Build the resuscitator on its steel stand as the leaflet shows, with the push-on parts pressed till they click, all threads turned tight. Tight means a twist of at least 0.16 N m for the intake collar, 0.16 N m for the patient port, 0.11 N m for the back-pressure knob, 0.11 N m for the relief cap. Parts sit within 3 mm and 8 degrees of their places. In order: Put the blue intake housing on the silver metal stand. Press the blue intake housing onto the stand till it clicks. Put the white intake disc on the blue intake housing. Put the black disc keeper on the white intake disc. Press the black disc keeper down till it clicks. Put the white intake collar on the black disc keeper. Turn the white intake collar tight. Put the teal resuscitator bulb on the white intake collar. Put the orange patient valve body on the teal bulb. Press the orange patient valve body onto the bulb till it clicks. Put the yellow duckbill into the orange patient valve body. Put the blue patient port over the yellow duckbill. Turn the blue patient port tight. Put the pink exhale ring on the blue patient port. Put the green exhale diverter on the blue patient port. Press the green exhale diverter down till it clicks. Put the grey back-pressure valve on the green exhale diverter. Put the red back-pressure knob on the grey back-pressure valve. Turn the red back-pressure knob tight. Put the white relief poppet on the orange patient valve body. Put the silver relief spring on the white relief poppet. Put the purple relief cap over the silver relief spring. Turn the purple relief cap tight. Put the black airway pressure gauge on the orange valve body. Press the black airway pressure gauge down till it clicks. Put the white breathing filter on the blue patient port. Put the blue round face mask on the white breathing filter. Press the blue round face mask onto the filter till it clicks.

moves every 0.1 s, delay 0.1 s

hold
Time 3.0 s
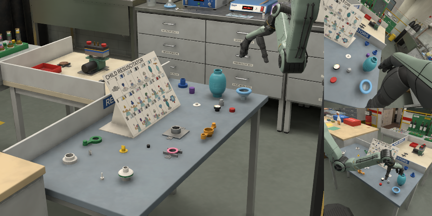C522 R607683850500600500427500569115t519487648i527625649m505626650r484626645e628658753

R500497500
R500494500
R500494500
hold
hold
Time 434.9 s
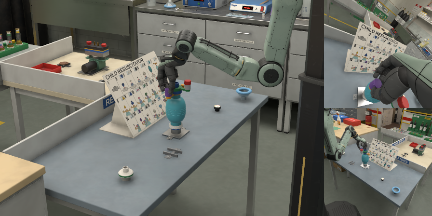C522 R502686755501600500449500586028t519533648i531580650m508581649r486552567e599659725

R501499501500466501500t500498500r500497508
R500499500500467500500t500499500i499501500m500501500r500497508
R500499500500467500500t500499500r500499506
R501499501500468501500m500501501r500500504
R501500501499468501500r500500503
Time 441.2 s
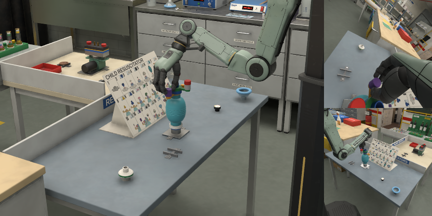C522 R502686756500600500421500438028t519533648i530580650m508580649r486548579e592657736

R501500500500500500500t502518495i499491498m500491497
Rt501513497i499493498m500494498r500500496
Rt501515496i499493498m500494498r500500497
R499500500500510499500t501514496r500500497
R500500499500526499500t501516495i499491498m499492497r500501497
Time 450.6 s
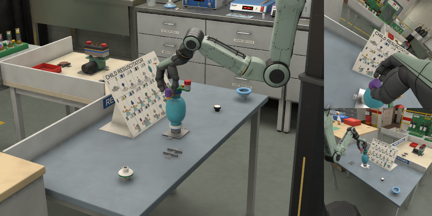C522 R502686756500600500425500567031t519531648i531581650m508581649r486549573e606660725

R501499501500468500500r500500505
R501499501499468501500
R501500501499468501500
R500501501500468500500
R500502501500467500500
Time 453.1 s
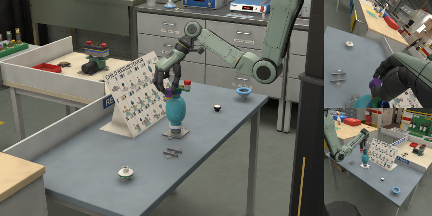C522 R502687756501600499404500473019t519538648i530578650m508576649r487548572e599659732

R499500499501534500500t503518494i499491498m500492497r500501497
R499500499500532500500r500501497
R499500499500531501500t503519494
R499500499501531500500r500502499
R499500499501531500500
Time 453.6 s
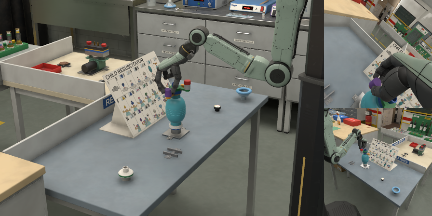C522 R502687756500600499406500535019t519538648i531577650m508576649r487550568e609660725

R499500499500532500500
R499500499500533500500
R498500500500534499500
R498500500500535499500
R498500500501538499500
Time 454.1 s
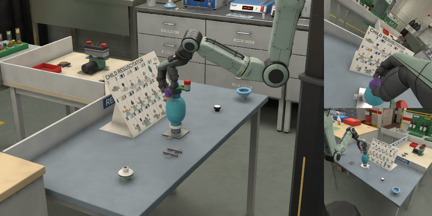C522 R502687756500600499445500583019t519538648i531577650m508576649r487552568e604660725

R498500500501537499500
R499500500500524499500
R499500500
hold
hold
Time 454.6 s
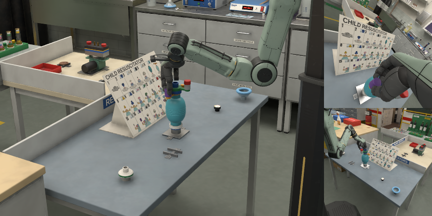C522 R502687755500600500485500599019t519538648i531577650m508576649r487552568e593658724

Rt501510498i499495499m500496499
R499500500500500500500t499500500i500499500m500499500
Rt500499500i500501500m500501500
hold
Rt500500499i500502500m500501500
Rm500502500
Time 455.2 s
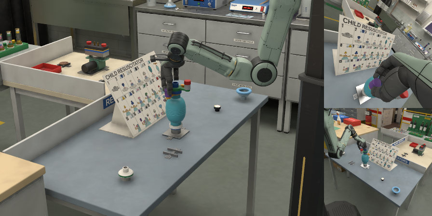C522 R502687755500600500484500599023t519536649i531578650m508577649r487552568e592658724

Rt500499500i500502500m500503500
Ri500501500
R500500501500491500500t501497500i500502500m500503500
R500500501500474500500m500501500
R502499501500464500500
R502498500500463500500t500498500r500499502
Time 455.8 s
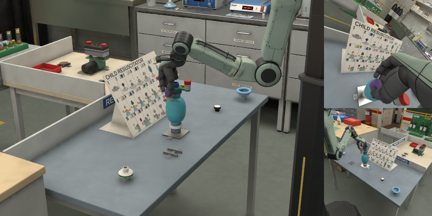C522 R502687755500600500460500592029t519533648i531581650m508581649r487552568e597659724

R502499500500465501500m500501500r500498506
R501499500500466501500r500497508
R500499500500467501500t500499501r500498508
R500500501500468500500r500499506
R500500501500468500500
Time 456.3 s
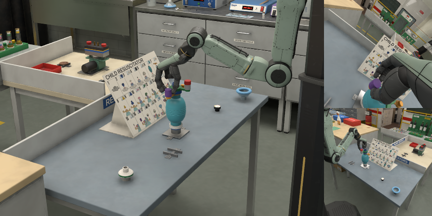C522 R502686755500600500412500548031t519531649i531582650m508582649r487548577e608660725

R500500501499468501500m500501500
R500501501499468501500r500500501
R500501501500468500500t501502500i500499500m500500501
R501501501500466500500t501503499m501500500
R500501501500464500500t500501500m500498500
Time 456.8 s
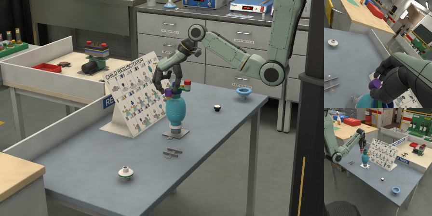C522 R502686756500600500401500488031t519531649i531581650m508582650r487548580e605659727

R500501501500466499500i500499500
R500501501499479499500
hold
R501500499500499499500
Rt500503500i500498500m500499500
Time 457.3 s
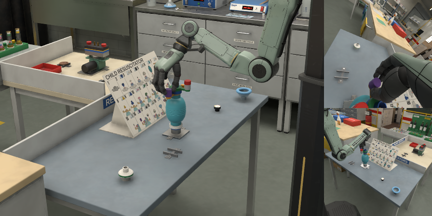C522 R502687756500600500413500450029t519532649i531580650m508580650r487548580e596658734

R500500500t500506500i500495500m500495500
Ri500495500
Rt500506500i500494500m500495500
Rt500502500i500499500m500500499
Rt501511497i499495498m500496498r500500498
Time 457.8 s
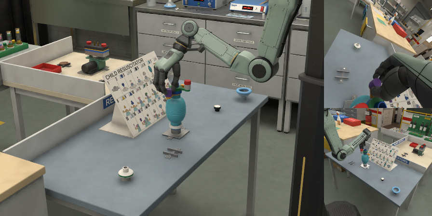C522 R502687756500600500413500450021t519536650i531576651m508577650r487548580e595658734

Rt502520493i498490496m500492496r500500496
Rt503526491i498487496m499489496
R500500500500503500500t502524491i498487496r500500496
R500500499500516500500t502524491i498486496m499489496r500500497
R500500499500531500500r500500497
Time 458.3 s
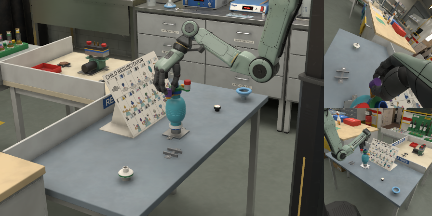C522 R502687756500600500411500455017t519539648i531576650m507575649r487548575e596658734

R500499499500536500500r500501497
R500499499501534501500
R500500500501532501500t505524492r500501497
R500499500501532500500
R500499500500532500500t507524492r500501497
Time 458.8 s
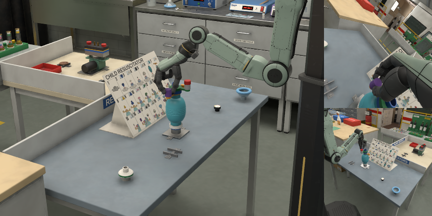C522 R502687756500600500401500517017t516539648i531574650m507575649r487550571e607660726

R499500500500532500500
R500499500500525500500t509525492r500501498
R500499501501512500500
Rt513524492m500488496r499501499
R501499501500501499500
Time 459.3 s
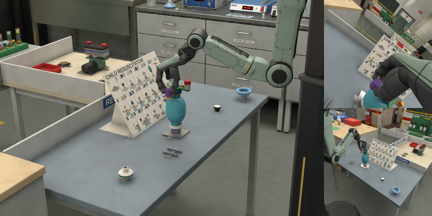C522 R502687755499600500416499554016t512539648i532573650m507576649r487551568e609660725

Rt515525491
hold
Rt508513497i498494498m500494498
Rt499500500i500499500m500499500
Rt500499500i500501500m500501500
hold
R500500501t501500500i500501500m500501500
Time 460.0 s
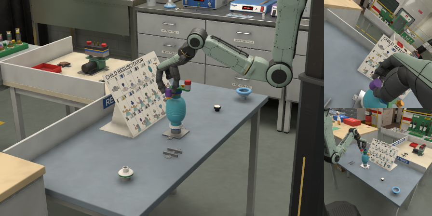C522 R502687756500600500416500554020t512536648i532575650m508577650r486551567e609660725

Ri500501500m500501500
Rt501496500i500505500m500505500r500500501
Rt504494500i499507500r501498506
Rt506494500i499505500m500503500r501497508
Rt505497500i499502500r501497508
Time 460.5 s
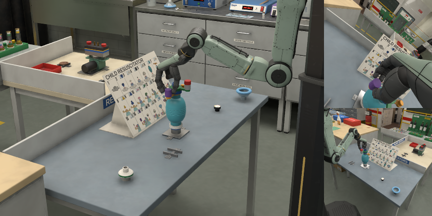C522 R502687756500600500416500555031t516531648i532582650m508582650r487549572e608660725

Rt503500500r500499506
Rr500500504
Rt501501500r500500503
Rr500500502
hold
hold
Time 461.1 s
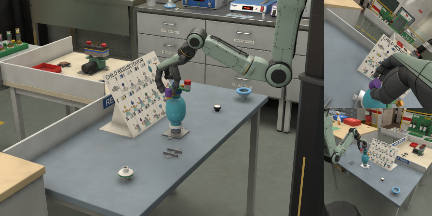C522 R502687756500600500416500555031t519531648i531582650m508582650r487548579e608660725

R500490500
R501478500t500498500i500502500m500502500
R502466503t500494500i500505500m500506500
R506461508i500506500
R515466519
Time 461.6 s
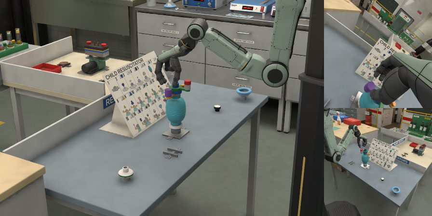C522 R503676757500600500416500555038t519528648i531585650m508585650r487548580e605660725

R524477530
R529493536500501500500
R531508538
R531517538500501499500
R529522537
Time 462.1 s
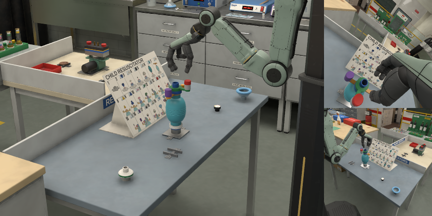C522 R517670774499600500417500555043t519525648i531588650m508588650r487548580e607660726

R527525535
R528527534501501500500
R527528534501502500500
R527530533
R526530533
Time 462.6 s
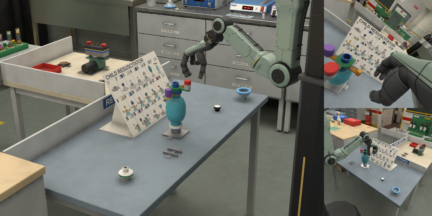C522 R532685793500600499418500557043t519525648i531588650m508588650r487548580e614660722

R525531532
R525532532501501500500
R525532531
R525533531501501499500
R525533531
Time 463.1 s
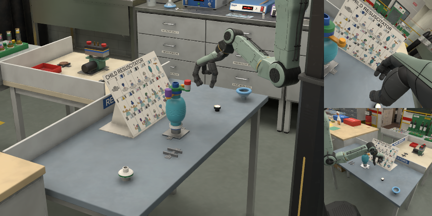C522 R547703811499600499418500557043t519525648i531588650m508588650r487548580e613660722

R524534530501501500500
R523534529
R521532526
R518530522500501499500
R511526515
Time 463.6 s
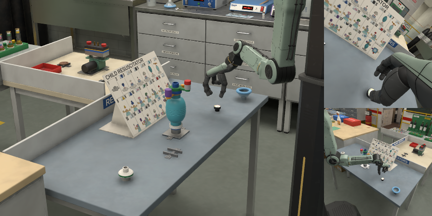C522 R559721827499600500419500558043t519525648i531588650m508588650r487548580e611660730

R506521508
R503512503
hold
R499499500501500500500
hold
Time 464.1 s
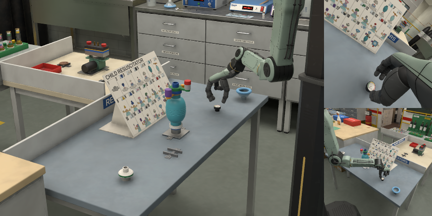C522 R562729830500600500419500559043t519525648i531588650m508588650r487548580e610659734

R500501500
R500506500
R499512500
R499515499
R500515500
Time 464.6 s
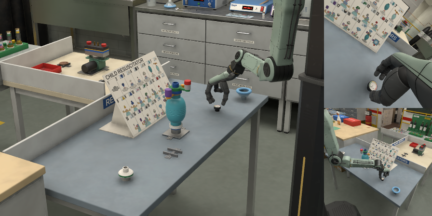C522 R562732830500600500419500559043t519525648i531588650m508588650r487548580e610659734

R500513500
R500510500
R500508500
R500505500
hold
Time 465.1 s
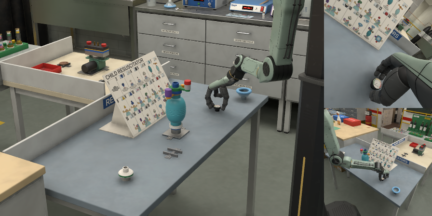C522 R562738830500600500419500559043t519525648i531588650m508588650r487548580e610659736

hold
Rt501502500i500498500m500498500
Rt501505500i500494500m500495500
hold
Ri500494500m500495500
Rt500503500i500494500m500495500
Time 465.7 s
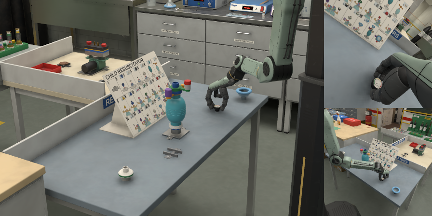C522 R562738830500600500419500559034t520530648i531582650m508583650r487548580e609659736

Ri500494500m500495500
Rt500503500i500494500m500495500
Rt500499500i499499500m500495500
Rt500501500i499498500m500499500
R500501500t500507499i499496499m500498499r500500499
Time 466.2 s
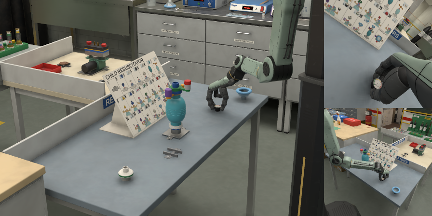C522 R562738830500600500419500559028t520529649i531577650m508577650r487548580e610659736

Rt501513497i499493498m500497498r500500496
Ri499494498
Ri499493498m500495498r500500496
Rt501511498r500500497
Rr500500497
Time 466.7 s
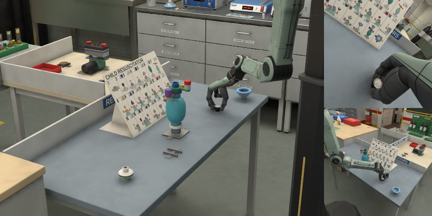C522 R562739830500600500419500559026t519531648i531576650m508577650r487548575e609659736

Rt501512498m500494498r500500497
Rr500501497
R500498500t501513497i499493498r500501497
R499490498r500501497
R496480496r500501497
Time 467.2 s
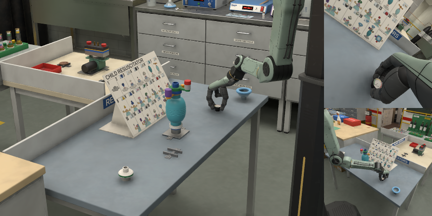C522 R562738830500600500419500559026t519531649i531576650m508577650r487549570e610659736

R490471489
R483466482
R479464476500501500500t501514497i499492498r500502499
R476463474t502515497i499491498m500493498
R475464473499501500500t502516496
